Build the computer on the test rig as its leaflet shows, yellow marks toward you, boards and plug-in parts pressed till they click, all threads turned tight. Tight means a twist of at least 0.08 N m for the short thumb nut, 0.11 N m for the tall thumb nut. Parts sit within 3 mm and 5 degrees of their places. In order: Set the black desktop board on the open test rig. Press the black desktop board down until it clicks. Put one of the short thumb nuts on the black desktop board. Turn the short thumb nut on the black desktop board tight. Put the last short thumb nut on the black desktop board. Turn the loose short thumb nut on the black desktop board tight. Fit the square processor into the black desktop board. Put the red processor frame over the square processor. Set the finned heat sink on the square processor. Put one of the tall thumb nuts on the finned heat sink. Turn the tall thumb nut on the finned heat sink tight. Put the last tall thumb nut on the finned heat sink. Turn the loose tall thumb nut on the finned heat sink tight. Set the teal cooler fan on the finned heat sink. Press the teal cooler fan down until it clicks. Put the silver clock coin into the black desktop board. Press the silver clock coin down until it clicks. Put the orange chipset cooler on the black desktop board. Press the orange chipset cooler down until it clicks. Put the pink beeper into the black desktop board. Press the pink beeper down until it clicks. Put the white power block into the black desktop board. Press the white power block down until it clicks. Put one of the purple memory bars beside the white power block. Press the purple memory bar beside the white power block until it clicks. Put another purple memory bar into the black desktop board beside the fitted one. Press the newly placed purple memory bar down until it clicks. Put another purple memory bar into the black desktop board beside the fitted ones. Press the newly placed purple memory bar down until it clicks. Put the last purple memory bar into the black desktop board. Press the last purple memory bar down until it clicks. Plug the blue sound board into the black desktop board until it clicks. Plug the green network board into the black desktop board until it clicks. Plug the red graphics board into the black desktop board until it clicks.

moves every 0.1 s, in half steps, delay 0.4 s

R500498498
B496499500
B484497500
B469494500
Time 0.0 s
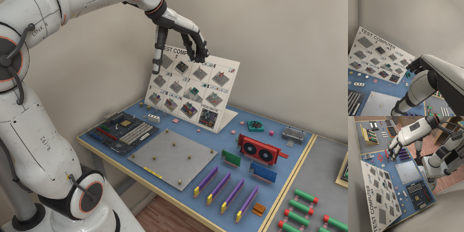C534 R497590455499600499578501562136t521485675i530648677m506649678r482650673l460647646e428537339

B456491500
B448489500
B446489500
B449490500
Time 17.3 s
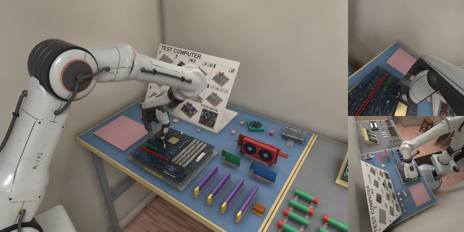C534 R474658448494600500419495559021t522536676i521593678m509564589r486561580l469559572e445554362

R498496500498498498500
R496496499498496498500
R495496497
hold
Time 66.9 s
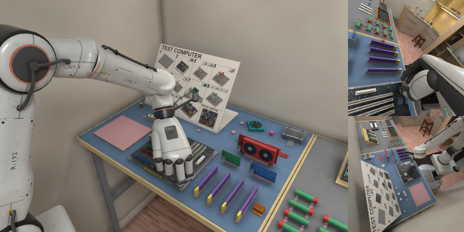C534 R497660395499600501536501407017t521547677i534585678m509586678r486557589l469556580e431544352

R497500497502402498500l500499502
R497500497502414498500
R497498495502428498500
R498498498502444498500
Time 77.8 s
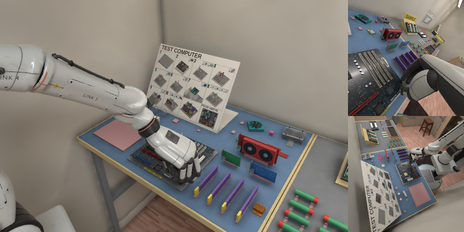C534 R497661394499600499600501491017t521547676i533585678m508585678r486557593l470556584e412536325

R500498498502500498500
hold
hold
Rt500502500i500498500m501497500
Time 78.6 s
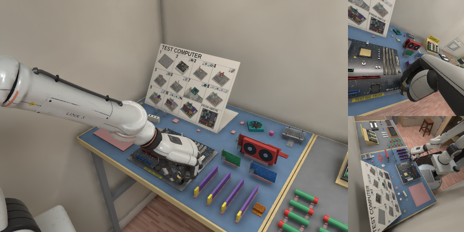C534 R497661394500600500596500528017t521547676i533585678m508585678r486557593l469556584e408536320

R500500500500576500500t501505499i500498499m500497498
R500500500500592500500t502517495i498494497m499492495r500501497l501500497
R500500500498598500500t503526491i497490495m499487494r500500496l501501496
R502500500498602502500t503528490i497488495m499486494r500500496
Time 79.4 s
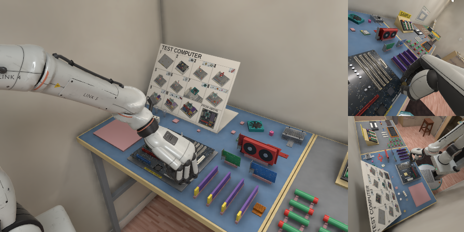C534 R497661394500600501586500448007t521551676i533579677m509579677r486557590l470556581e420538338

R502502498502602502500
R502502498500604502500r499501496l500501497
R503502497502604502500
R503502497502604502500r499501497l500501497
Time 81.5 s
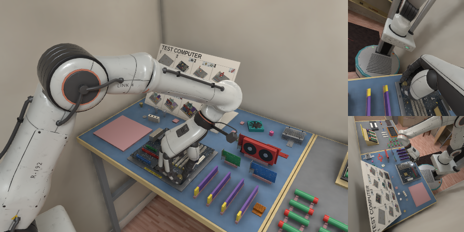C534 R498661394499600500402499479007t516552675i534578677m509582678r486561580l469559572e453553353

R498496502498396498500
R500496500498394500500t500501500
R500496500498396498500
R498498500498396498500
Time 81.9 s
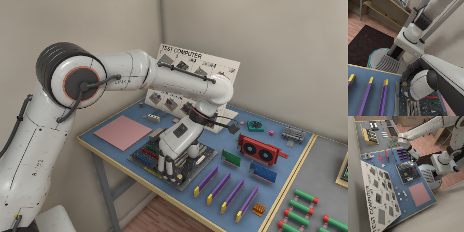C534 R497660394499600501417500444012t516549676i534580677m510585679r486561580l469559572e451553356

R498498500498394498500t502500500i500501501r500499502l500499502
R498498500498396498500
R497500497498398498500r500499502l500499502
R497500497498428498500r500500502
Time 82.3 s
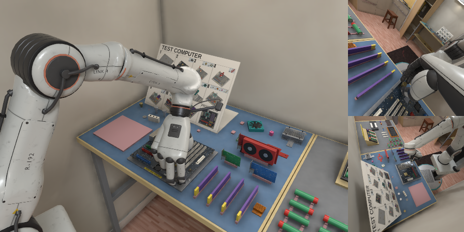C534 R497660395499600502490501401013t516549676i534581676m510586678r486561580l469559572e436547356

R498498498500468498500r500500501l501500501
R500498500
hold
Rt504499501i499502501m499499500r500498507l501498506
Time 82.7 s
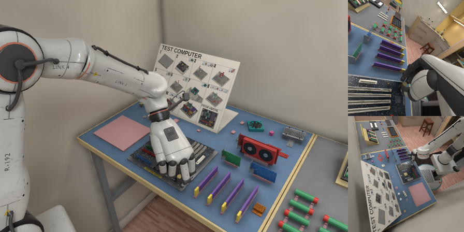C534 R497661394499600500561501421014t517548676i534582677m510586678r486559582l469558574e425540345

R500498498500502500500i499498501m499495500r500497511l501497510
R500498498500504500500
R500500498500508500500i500495500m500495500
R498500498500514500500i500495500m501500500
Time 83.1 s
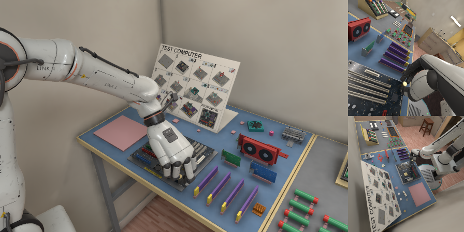C534 R497661394499600500566500425014t518548676i534582677m510586678r486559583l469558575e424540344

R498500498500544500500i500495500m500501500
R500500498500580500500t501508498i499497498m500496498r500501499l500500499
R502502498500602500500t502519494i498493496m499491496r500501497l501501497
R500502498500608502500t503527490i497489494m499486494r500500496l501501496
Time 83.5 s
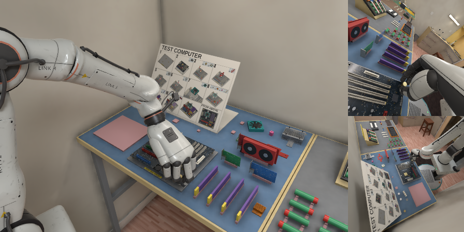C534 R497661394499600500563500422012t521547677i533579678m509581678r486557594l470555585e425540345

R498500498502606502500t504527490i497488495m499486494r500500496l501501496
R499500496502606502500t506525491r500500496l501501496
R497500495502606502500t509524492i498490497m499485493r500500496l501501497
R497500497502606502500t511525491i498492497m499484492r499501496l500501497
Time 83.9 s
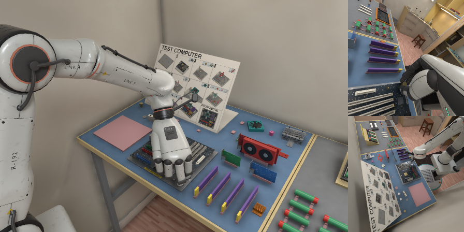C534 R497661395501600500507500400007t519551676i533576677m509581678r486557591l470556583e437547356

R496500499502606502500t514525492i498494498m499483492r499501496l500500497
R496500499504604501500t515524491m499482491r500501496l500501497
R496498501504576501500t518523492i499498499m498480491r500501496l500501497
R496498501504532501500
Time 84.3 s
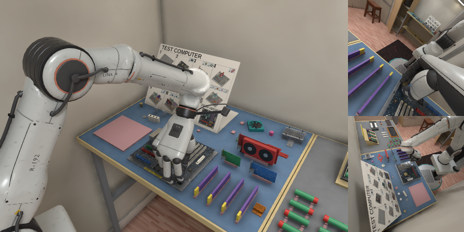C534 R498661394501600499433500426003t513553675i533572676m509582678r486557586l471557578e449553358

Rt518523492m498479490r499502498l500501498
hold
Rt517520493m500481491l500501499
R496498501t508509498i499500500m501491497
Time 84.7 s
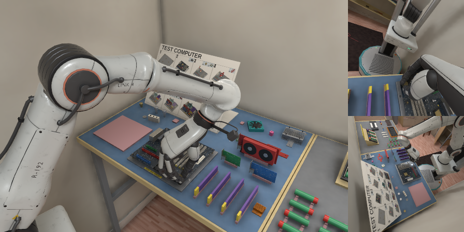C534 R498661394499600499402499479000t512555674i532569675m509584679r486558581l470558574e453553353

R498500498t499500500i499500500m501500500r500499501l500499501
R498500498t496499500i500501500m500501500
Rt497499499i500502500m500501499
Rt499499499i501503500m500500499l501500500
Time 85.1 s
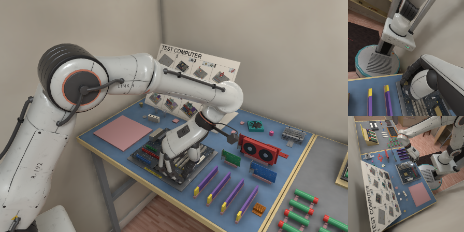C534 R498661394499600500402499480001t514555674i533569675m508584679r486560580l469560573e453553352

Rt499497499i501505500m500502499
R498488502t504494501i502515502m500502499r500500504l500500503
R498476500t506495502i502519504m501502499r500499506l500500505
R498472500t506497502i501517503m501500499r500499504l501499504
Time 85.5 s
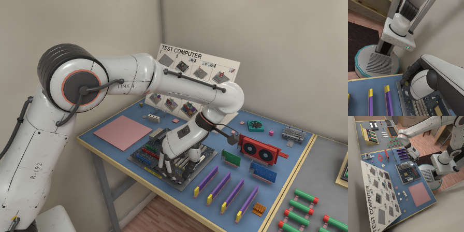C534 R498661393499600500402499480005t513552675i532570674m508587679r486559581l468558574e453553352

R498476498t504499501i500506502m501498500r500497505l502496505
R500484498i499499500r500498505l501497505
Ri499496500l501498504
R498498498r500500503
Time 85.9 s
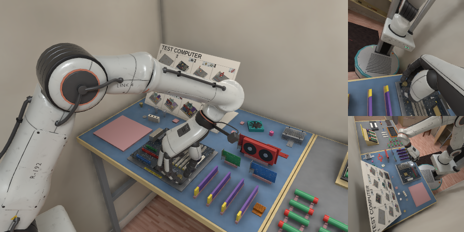C534 R498658394499600500402499480020t518547676i534587677m508590678r486558586l468558577e452552351

Rt501500500r500501502l500501502
Rr500501502l500501502
hold
hold
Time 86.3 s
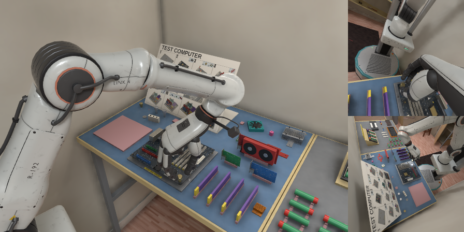C534 R498655394499600500402500480020t520546676i534588678m509588678r486556591l470555583e452552351

R497498497
hold
hold
hold
R500480500500498500500t500498501i500501500m500501500
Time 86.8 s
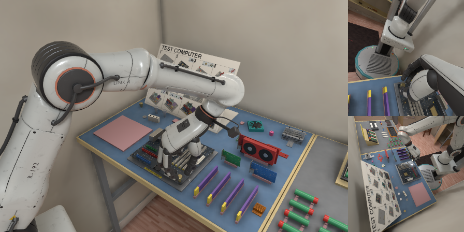C534 R498655394499600500402500480020t521546676i533587678m509588678r486557593l470556585e452552351

R497460505500492500500
R487460530500474500500t500499500
R480474555498456500500
R476488571498444500500
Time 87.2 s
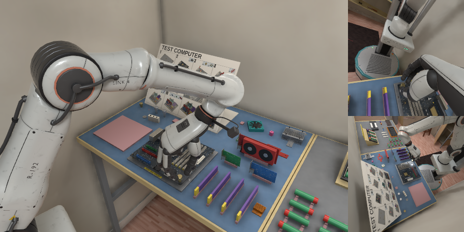C534 R498654394499600500402500479020t521546676i533587678m509588678r486557594l470556585e451551351

R476498573500436500500
R476502571500434500500
R478504565500436500500
R479504561500434498500
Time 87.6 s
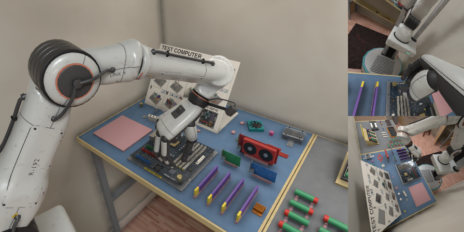C534 R495647404500600500412500452022t521545676i533588678m509588678r486557594l470556585e449553357

R479504557500434498500
R480502553500436498500
R483502551500436498500
R483502551500434498500
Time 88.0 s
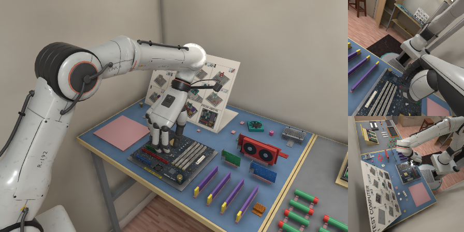C534 R490649419499600500447500415022t521545676i533588678m509588678r486557594l470556585e444557369

R483502550500436500500
R483502548500436500500
R486502546502436498500
R484500546502434498500
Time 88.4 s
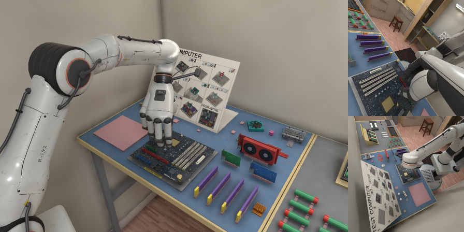C534 R486649430500600500494500400022t521545676i533588678m509588678r486557594l470556585e437559375

R484500544502436498500
R484500546502436498500
R484500546502436498500
R484500544502436498500
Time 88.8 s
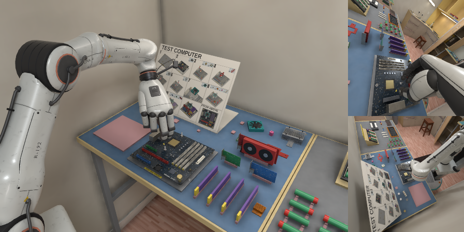C534 R482650441499600499543500410022t521545676i533588678m509588678r486557594l470556585e430557376

R486500544504436499500
R484500544504436501500
R484500544502434500500
R486500544504434499500
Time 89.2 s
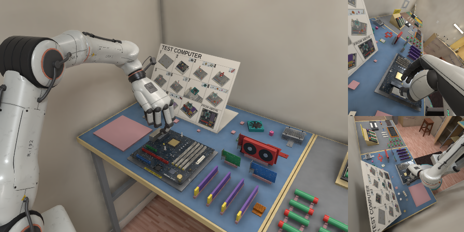C534 R479651451500600499581500441022t521545676i533588678m509588678r486557594l470556585e424553373

R486500544504434499500
R485500542504436501500
R484500544504436501500
R486500544504438501500
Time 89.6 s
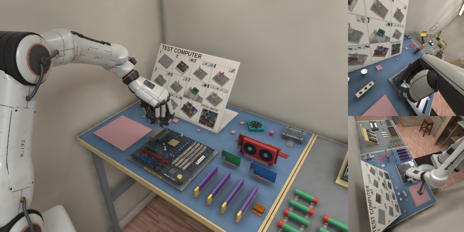C534 R476652461499600498598500481022t521545676i533588678m509588678r486557594l470556585e421550369

R486500546504436501500
R486500546504436501500
R486500546504436501500
R489500541503444503500
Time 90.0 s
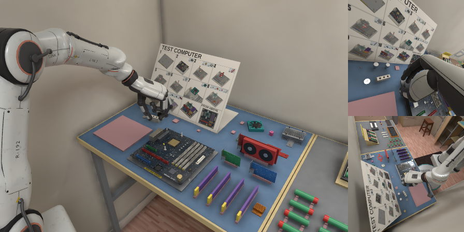C534 R472653472500600498593501536022t521545676i533588678m509588678r486557594l470556585e420547364

R490500539505448503500
R492498535505454503500
R493498533504458501500
R493498533504460501500
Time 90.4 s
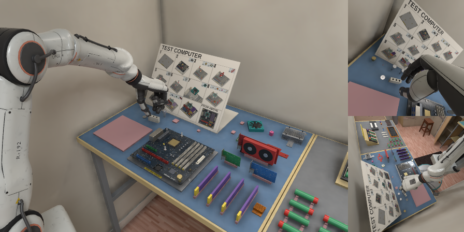C534 R468654483500600497566502575022t521545676i533588678m509588678r486557594l470556585e423548365

R491500533503460503500
R490500535503460505500
R490500539503458505500
R486500544503452503500
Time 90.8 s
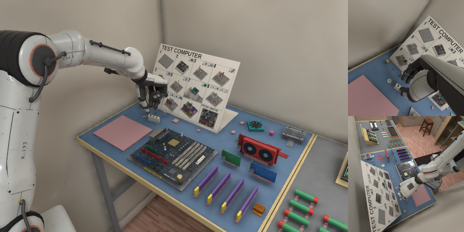C534 R466654491501600498537501593022t521545676i533588678m509588678r486557594l470556585e426550368

R485500550503448503500
R484500556502448502500
R483500558501450504500
R482502555503454505500
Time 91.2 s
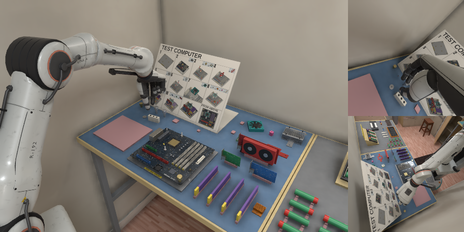C534 R462655500501600499503501600022t521545676i533588678m509588678r486557594l470556585e431557376

R485502548503462505500
R489500543502468502500
R491500533502478502500
R493500521502486502500
